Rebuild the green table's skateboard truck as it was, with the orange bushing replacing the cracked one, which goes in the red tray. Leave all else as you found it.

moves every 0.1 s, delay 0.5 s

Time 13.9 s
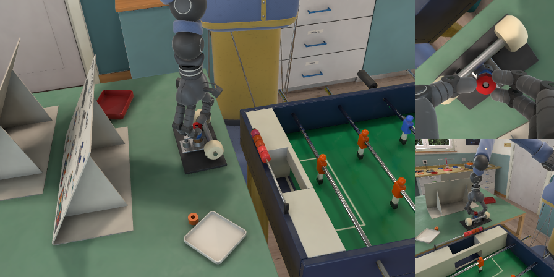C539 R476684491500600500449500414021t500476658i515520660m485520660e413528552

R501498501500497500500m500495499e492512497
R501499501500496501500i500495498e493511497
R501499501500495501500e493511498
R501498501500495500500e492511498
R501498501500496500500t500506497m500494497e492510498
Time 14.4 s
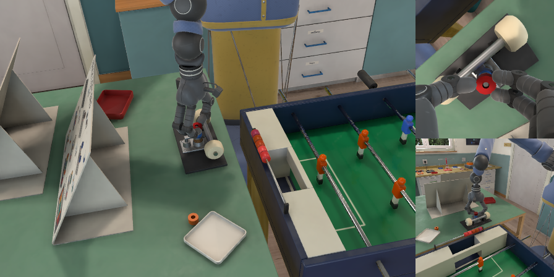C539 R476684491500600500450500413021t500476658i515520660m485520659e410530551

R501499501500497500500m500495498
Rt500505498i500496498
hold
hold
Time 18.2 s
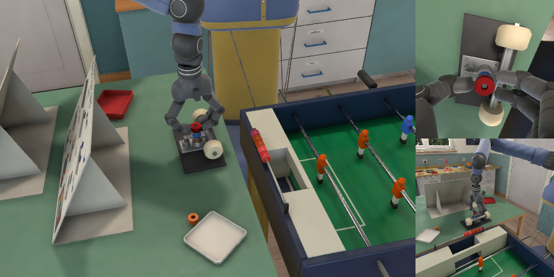C539 R476684492500600500598500518031t500472659i515526660m485526660e389567549

R501498500500548500500
R501499500500548500500e498510499
R501499500500549500500
R501498501500545500500e499503500
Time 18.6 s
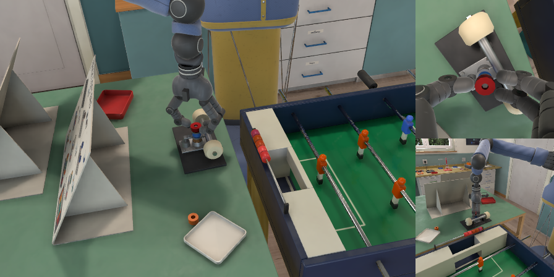C539 R476684492500600500585500448031t500472659i515526660m485526660e388570548

R501499501500536500500e502489501
R502498500499524500500e504483501
R501498500499511500500
hold
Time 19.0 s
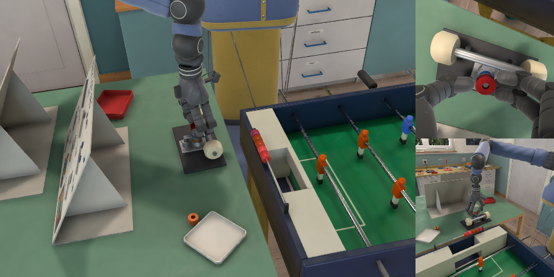C539 R476684492500600500520500402031t500472659i515526660m485526660e387574548

hold
R501498501
Rt500505500i500495500m500495500e501498500
R501498502e502495500
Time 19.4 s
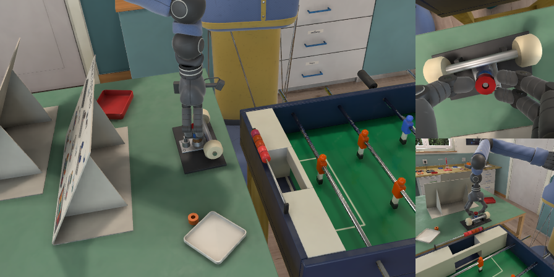C539 R477683491500600499491499400031t500472659i515526660m485526660e389569548

Rt500504500i500495500m500495500e501493501
R501499502500499500500t500498500i500495500m500495500e502491501
R501499502t500499499i500499499m500499499e502491501
Rt500503498i500497498m500497498
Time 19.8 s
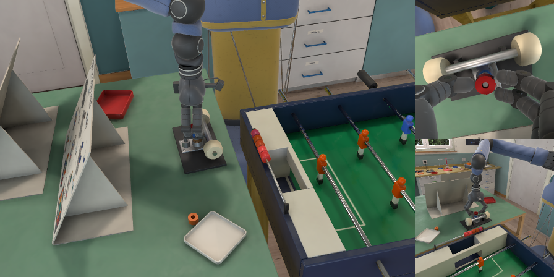C539 R476683492500600500491500400027t500475659i515524660m485524660e389569548

R501499501500499500500t500507497i500497498m500497498
R501499501500498500500t500507497i500496498m500496498
R501498501500493500500t500507497i500495498m500494498
R500498501500483500500i500494498
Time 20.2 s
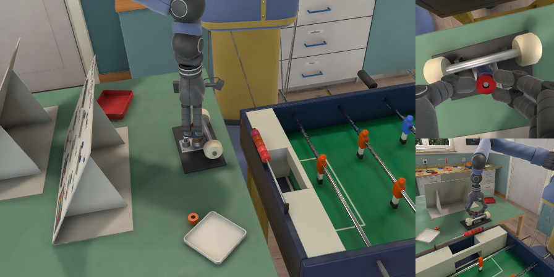C539 R476683492500600500492500400024t500474659i515521660m485521660e390564549

R500498501500472500500e502496500
R500498501500461500500
R501498500500454500500e504491500
R500498500500452501500
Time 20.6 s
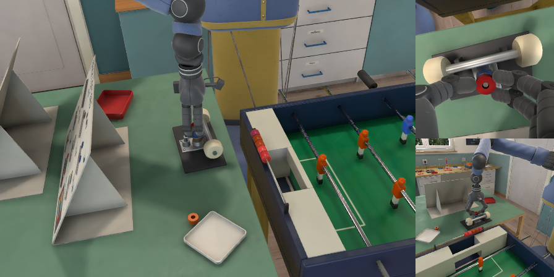C539 R476684492500600500497500400022t500477658i515521660m485521660e390564549

R501498500499452501500e505490500
R501498500499453500500
R500498500500455500500e501499500
R500498500500454501500
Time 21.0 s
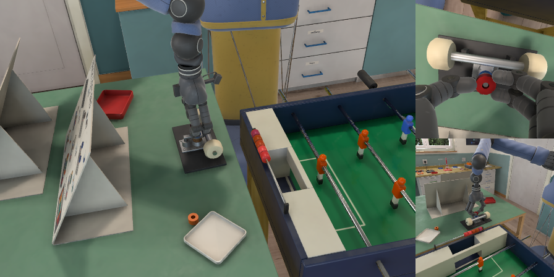C539 R476684492500600500549500413021t500477658i515520660m485520660e391561549

R501498500500452501500
R501498500500451500500e505492500
R501498500500452500500
R501498500499452501500e506490500
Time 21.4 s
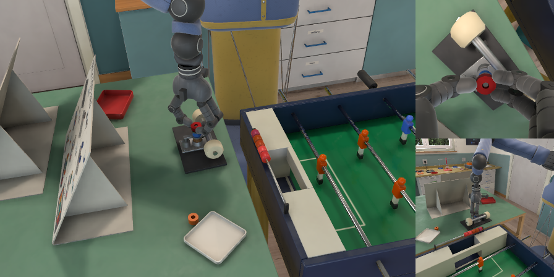C539 R476683492500600500594500465021t500477658i515520660m485520660e392557549

R501498500499452501500
R502498500500452500500e507489500
R502498501500452500500
R502498501499451500500e508488500
